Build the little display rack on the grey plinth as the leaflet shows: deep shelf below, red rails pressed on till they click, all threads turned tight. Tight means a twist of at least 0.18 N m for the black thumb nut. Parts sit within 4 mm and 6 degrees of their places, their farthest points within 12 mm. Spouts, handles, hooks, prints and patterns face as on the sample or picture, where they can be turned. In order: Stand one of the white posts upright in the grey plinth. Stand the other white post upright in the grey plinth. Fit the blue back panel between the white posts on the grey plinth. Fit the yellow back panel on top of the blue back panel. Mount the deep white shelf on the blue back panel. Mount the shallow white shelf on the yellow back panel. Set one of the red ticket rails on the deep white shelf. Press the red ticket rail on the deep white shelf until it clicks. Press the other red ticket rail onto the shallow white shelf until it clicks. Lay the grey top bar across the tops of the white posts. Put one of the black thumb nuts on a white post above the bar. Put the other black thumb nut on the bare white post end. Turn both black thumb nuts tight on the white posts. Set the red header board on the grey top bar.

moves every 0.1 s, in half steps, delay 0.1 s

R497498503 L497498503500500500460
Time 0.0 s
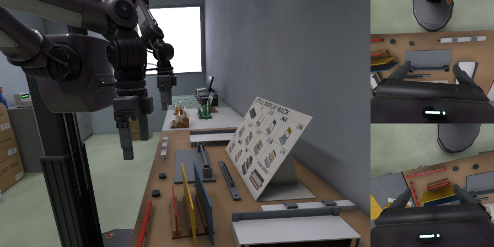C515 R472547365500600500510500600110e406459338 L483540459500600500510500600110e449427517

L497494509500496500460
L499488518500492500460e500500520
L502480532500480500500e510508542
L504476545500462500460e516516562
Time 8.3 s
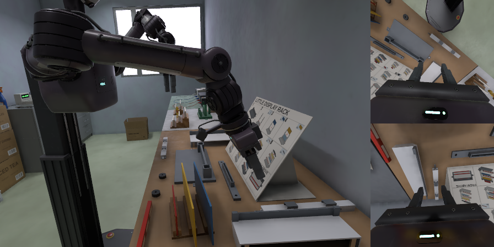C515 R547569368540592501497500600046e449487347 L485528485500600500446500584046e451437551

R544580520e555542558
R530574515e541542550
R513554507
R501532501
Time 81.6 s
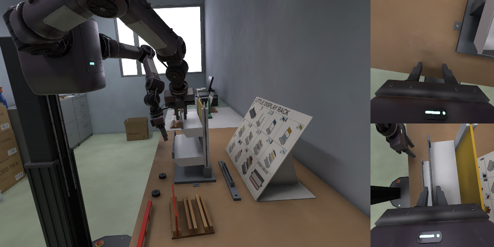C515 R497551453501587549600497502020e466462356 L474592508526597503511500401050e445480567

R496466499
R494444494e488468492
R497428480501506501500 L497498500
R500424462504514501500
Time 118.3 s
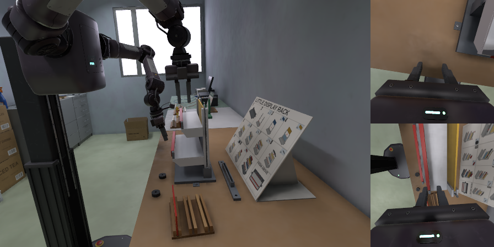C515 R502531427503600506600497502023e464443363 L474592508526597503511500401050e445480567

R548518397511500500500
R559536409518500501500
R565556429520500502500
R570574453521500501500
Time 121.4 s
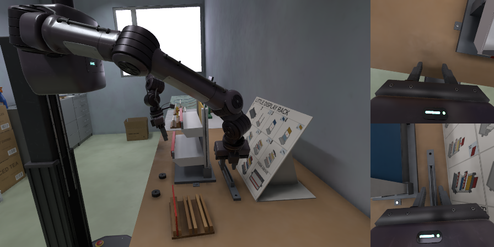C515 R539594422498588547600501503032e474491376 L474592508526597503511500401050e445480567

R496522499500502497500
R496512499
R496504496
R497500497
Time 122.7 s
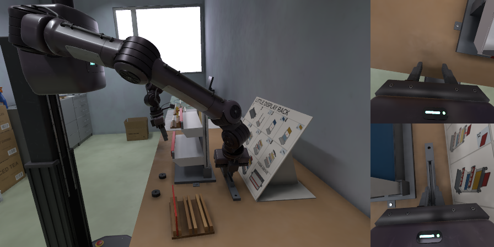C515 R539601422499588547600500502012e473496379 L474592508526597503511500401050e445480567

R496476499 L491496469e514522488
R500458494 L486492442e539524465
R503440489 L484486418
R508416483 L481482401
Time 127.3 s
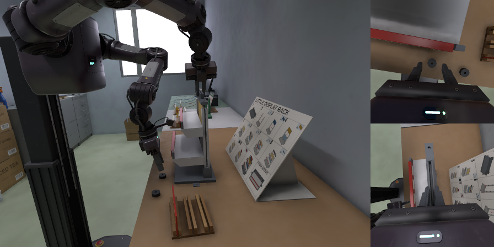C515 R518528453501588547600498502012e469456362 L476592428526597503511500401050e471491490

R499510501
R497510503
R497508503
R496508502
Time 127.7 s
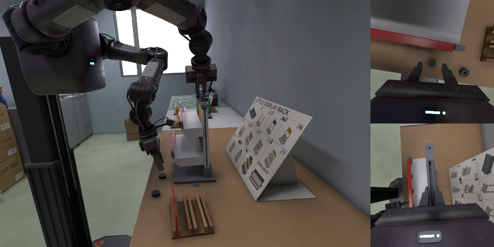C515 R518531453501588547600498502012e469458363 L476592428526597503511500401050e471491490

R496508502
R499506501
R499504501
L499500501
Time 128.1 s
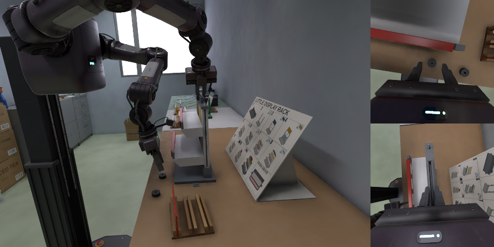C515 R518532453501588547600498502012e469458363 L476592428526597503511500401050e471491490

hold
hold
L499504501
L499512501
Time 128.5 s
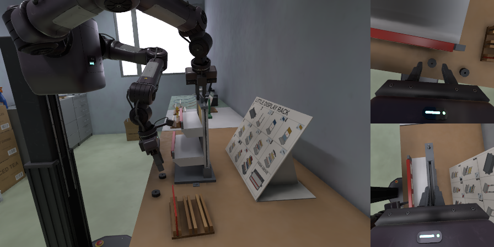C515 R518532453501588547600498502012e470458363 L476592428526597503511500401050e471491490

L500522503
L500530503
L499534501
L499532501e492526500
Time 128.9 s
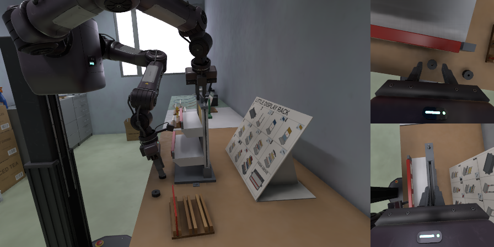C515 R518532453501588547600498502012e470458363 L477597428526597503511500401050e470494489

R497504503500500500500 L499524501e492530506
L500514503e494522506
L499506501
hold
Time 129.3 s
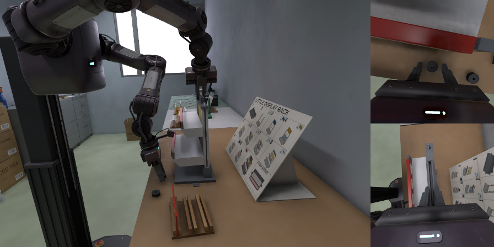C515 R518532454501588547600498502012e470458363 L477603428526597503511500401050e469499490

hold
L497498503500500500460
L500498503500500500460
L500498503500500500460
hold
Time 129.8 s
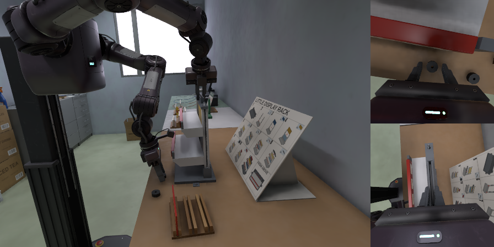C515 R518532454501588547600498502012e470458363 L477603428526597503511500401050e468499490

L497498503499500499460
L499500501499500499470
L499500501
hold
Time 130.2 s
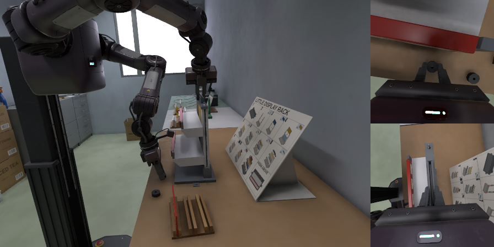C515 R518532454501588547600498502012e470458363 L477603428526596503511500401028e469499490

hold
hold
hold
R497498503
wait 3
R497498500500500500514
hold
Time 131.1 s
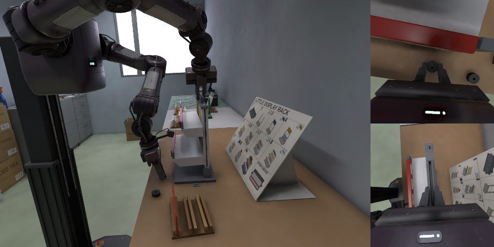C515 R518532454501588547600498502012e470458363 L477603428526597503511500401028e469499490

hold
hold
R497498503
hold
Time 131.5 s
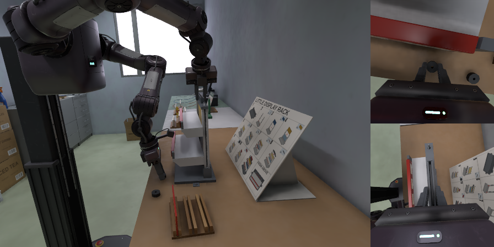C515 R518532453501588547600498502025e469458363 L477603428526596503511500401028e469499490

hold
R497496503 L499492501
R497490500 L499484501
R497470500 L496472504
R496448499 L487462507
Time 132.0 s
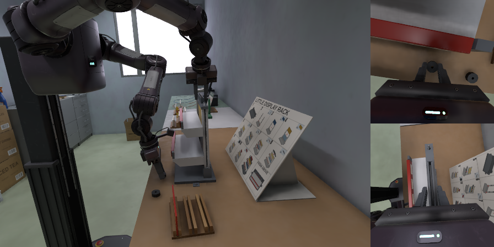C515 R518531453501588547600498502026e469458363 L477602428526597503511500401028e469499490

R491440489497506500500 L479444516
R485444469496514502500 L470424529e518458525
R479460441493526502500 L475406537e525414523
R474480414489540500524 L490396543e520378516
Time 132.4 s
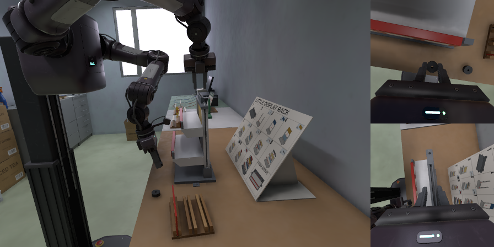C515 R517520450503589546600498496026e466453359 L473589431526596502511499401028e472492494

R473504397487550502500 L504394545501498501500e510358521
R472522393486554506500 L515396548e498362534
R470536395485556507500 L528398549e490386554
R472544399485556507500 L538398550e485414565
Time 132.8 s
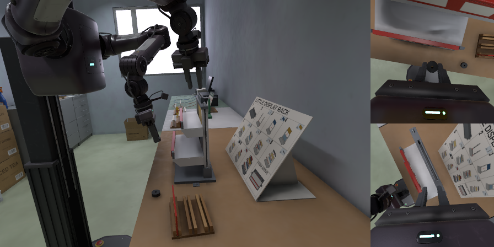C515 R511520428516593534592499461026e456454345 L473566441526596503512500401028e474463500

R472554405488556510500 L544404553501492501500e476416563
R469560407489556512500 L549406553500480500500e466414548
R467568410489556512500 L554410551500466500500e461420538
R464574416490556513500 L557414554500454500500e458428527
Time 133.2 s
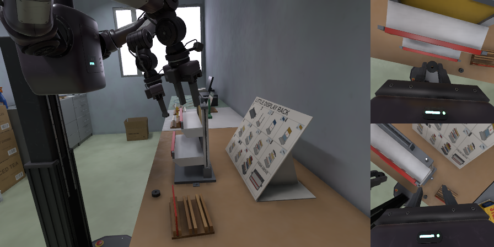C515 R505531406520597517567499426050e447458335 L483545452526597505519500402028e469443514

R461582427493556513500 L561418558500448497500e462442522
R459588439493556513500 L565424562500448497500e464450515
R455592457495554514500 L571434568500448500500e470462508
R450596477498554514500 L574442570501450499500e480476503
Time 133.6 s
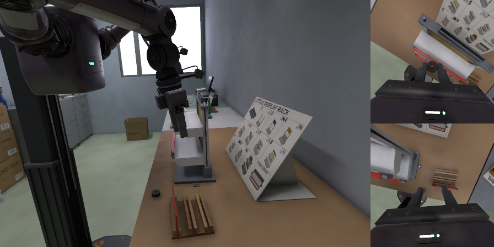C515 R497550388514599504529499404050e442465331 L497527464523596514554499416028e460429519

R446598499500556514500 L568460570500456497500e487482493
R444596518500554514500 L561482566500462497500e497494492
R442588538500542511500 L547510553501476499500
R442582552502526507500 L529534536501490499500
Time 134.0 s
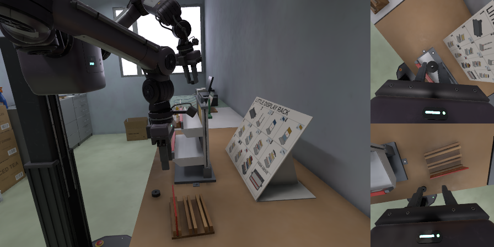C515 R485572387503600499488500401050e445472332 L513518479518596520579498439028e456425520

R450570555501514501500 L512542520
R460554548 L502536507e520528505
R473540532500500500500 L496522502
R486528514
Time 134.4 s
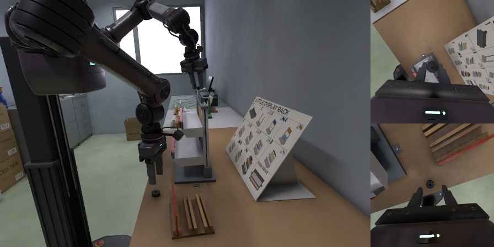C515 R476587397500600500474500403050e452481338 L518525484517596522582499443028e460430521

R496516504
hold
hold
hold
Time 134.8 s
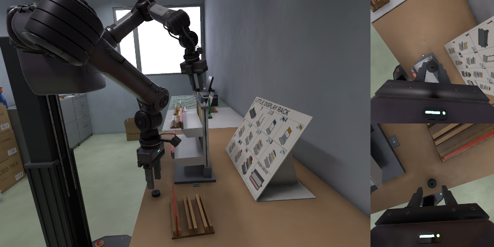C515 R473593399500600499475499403050e454483340 L517527484517596522582498443028e460431521

hold
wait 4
R500498503 L497500503
L497506503
L497510503499498501500
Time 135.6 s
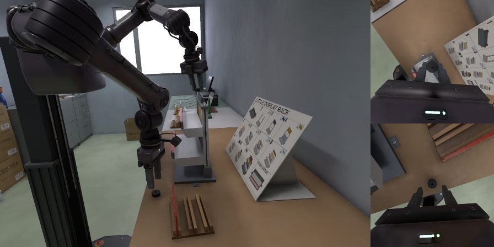C515 R474593400500600500475500403050e454483340 L517527484517596522582498443028e460431521

L497510503
L496510502
R496500502 L496510502
L496510502
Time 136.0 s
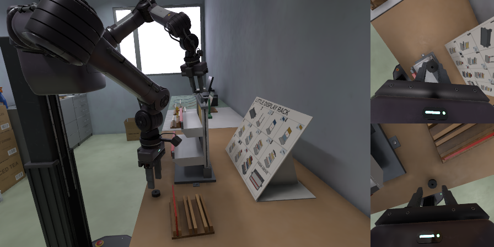C515 R474593400500600500475500403050e454483340 L517530484516596522582499443028e461432521

L497510503
R499498501 L497510503
hold
L497500503
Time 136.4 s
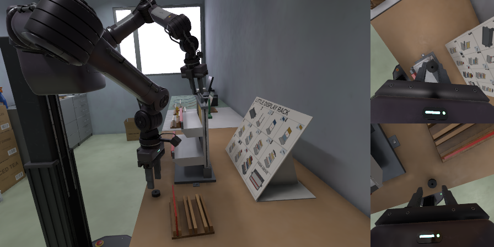C515 R474593400500600500475500403050e454483340 L517531484516596522582499443028e462433521

hold
hold
hold
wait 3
R499504501500502500500
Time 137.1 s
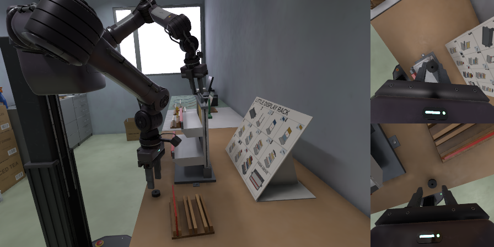C515 R474593400500600500475500403050e454483340 L517531484516596522582499443028e462433521

R499512501500506500500
R496522502500510500500
R497532500500514500500
R499536501500516500500
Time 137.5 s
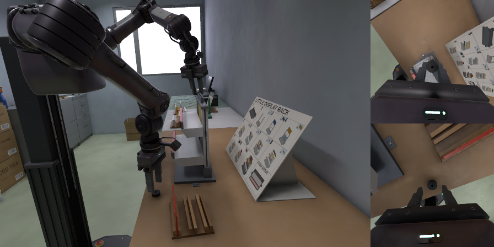C515 R474596399500600500471500404050e454485341 L517531484516596522582499443028e462433521

R499534501500514500500
R497524503501510499500
R499514501501508499500
R499506501
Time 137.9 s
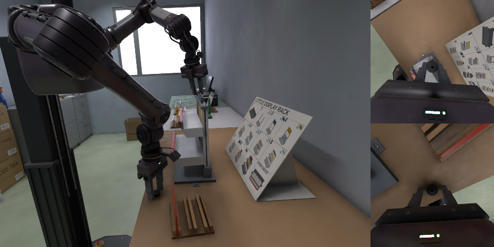C515 R473604400500600500460500408050e454489342 L517531484516596522582499443028e462433521

hold
hold
R499498501499500499460
R499498501499500499460
R497498500500500500460
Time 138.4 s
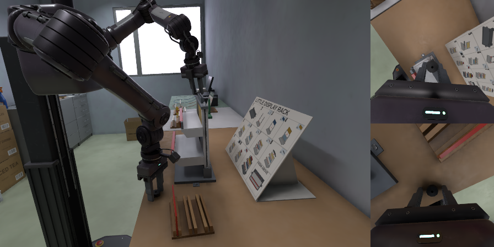C515 R474604399500600500459500409050e454490342 L517531484516596522582499443028e462433521

R497498500500500500460
R499498501500500500470
hold
hold
hold
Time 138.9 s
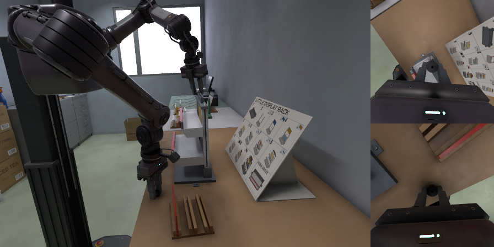C515 R474604399500600500459500409028e454490342 L517531484516596522582499443028e462433521

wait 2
R497490503
R497474503
R499444507
R502416513499498501500e504460493
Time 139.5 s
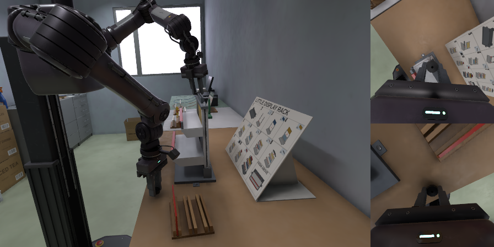C515 R474600400500600500459500409028e454489341 L517531484516596522582499443028e462433521

R505396524499496501500e513452504
R508386538500496500500
R511386544500496500500
R514388546499494499500e532432530 Le501504499
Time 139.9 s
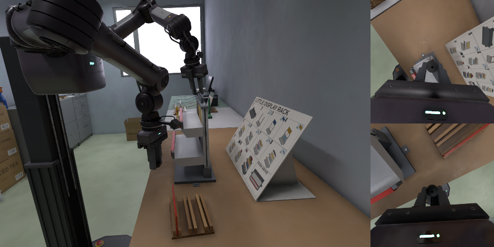C515 R475577406501600501462501408028e455479341 L517531484516596522582499443028e462433521

R518388548499494499500e535404542
R525388546499494501500e525392546
R532390542499494501500e513392548
R542392537500494500500e500398547
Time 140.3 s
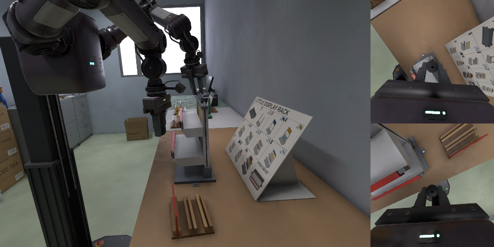C515 R481552415501600500466500406028e461460348 L517531484516596522582499443028e462433521

R557396533500496500500e497418544
R569404527500496500500e496428548
R581414519500494500500e498442548
R589424513500494497500e507462551
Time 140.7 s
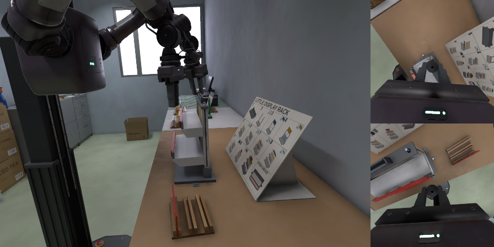C515 R495530421501600500469500405028e460440358 L517531484516596522582499443028e462433521

R589446510e515480553
R585470509e521492556
R564502505
R538528503
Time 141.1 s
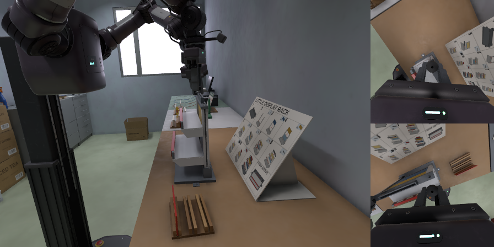C515 R515520423502600500471500404028e462434369 L517531484516596521582499443028e462433521

R517538500
R501534499
R497518500
hold
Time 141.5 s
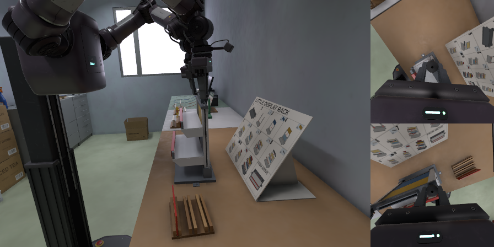C515 R518528423502600500471500404028e465438372 L517531484516596521582499443028e462433521

hold
R496500502
R497504500
R499508501
R499510501
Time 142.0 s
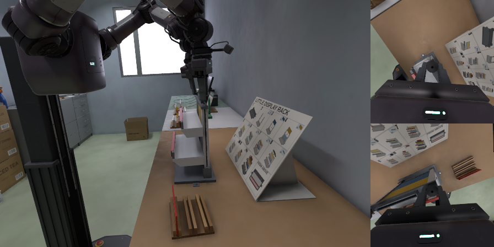C515 R518529423502600500471501404028e466439372 L517531484516596521582499443028e462433521

R499510501
R496510502
R496510502
R497510500
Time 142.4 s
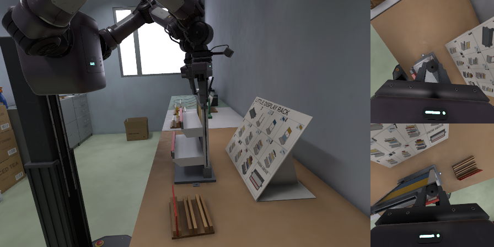C515 R518531424502600500471501404028e466440372 L517531484516596521582499443028e462433521

R497508500
hold
R497498500
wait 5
L497498500500500500511
hold
hold
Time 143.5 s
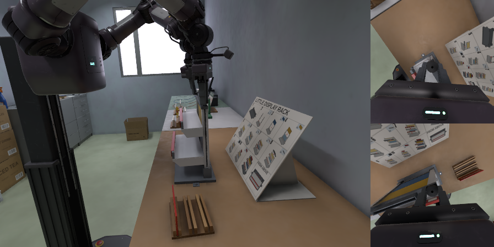C515 R518532424502600500471501404028e467441372 L517531484516596521582499443028e462433521

hold
hold
hold
hold
L497500503493500504500
